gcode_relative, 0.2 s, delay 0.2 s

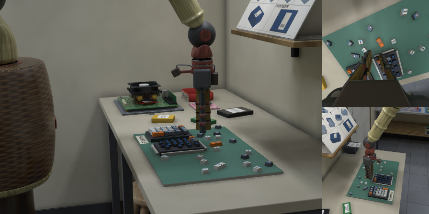R 643 -53 68, 0 0 -100, -37 -93 0, 24. Base. Camera 130 -1502 483, 25 94 -23, 96 -26 -3

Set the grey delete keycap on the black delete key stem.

G91 G1 X20.8 Y22.3 Z-9.6 A-0.2 B0.0 C-15.0 S24.0
